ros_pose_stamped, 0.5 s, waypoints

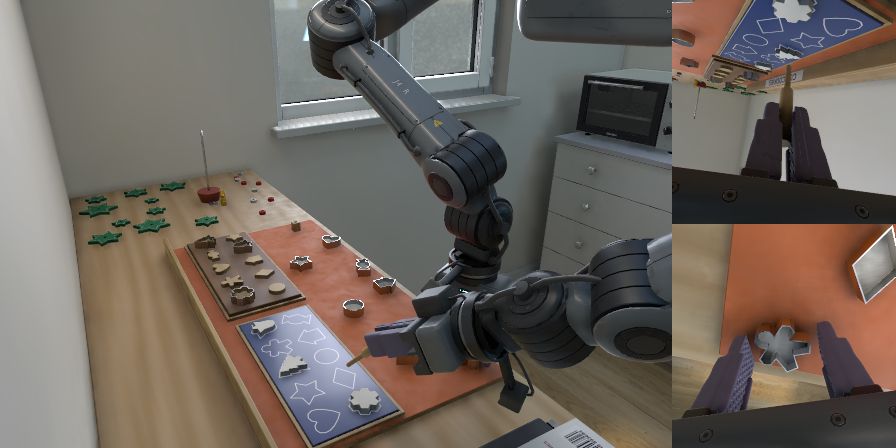R 282 22 31, 0 0 -100, 40 -92 0, 56. L 458 60 132, 32 -81 -49, 93 36 1, 11. Base. Camera 744 485 499, -44 -81 -39, -88 48 -3
right_pose: {position: {x: 0.2817, y: 0.0224, z: 0.0306}, orientation: {x: -0.979, y: -0.205, z: 0.002, w: 0.000}}
right_gripper: {position: 0.0558}
left_pose: {position: {x: 0.4577, y: 0.0597, z: 0.1317}, orientation: {x: 0.491, y: 0.711, z: -0.281, w: 0.418}}
left_gripper: {position: 0.0109}
base: {forward: 0.0000, left: 0.0000, turn_left: 0.000}

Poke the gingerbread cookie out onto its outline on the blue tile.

right_pose: {position: {x: 0.2817, y: 0.0223, z: 0.0260}, orientation: {x: -0.979, y: -0.205, z: 0.001, w: 0.001}}
right_gripper: {position: 0.0158}
left_pose: {position: {x: 0.4577, y: 0.0600, z: 0.1317}, orientation: {x: 0.491, y: 0.710, z: -0.281, w: 0.418}}
left_gripper: {position: 0.0000}
base: {forward: -0.0001, left: -0.0001, turn_left: 0.000}
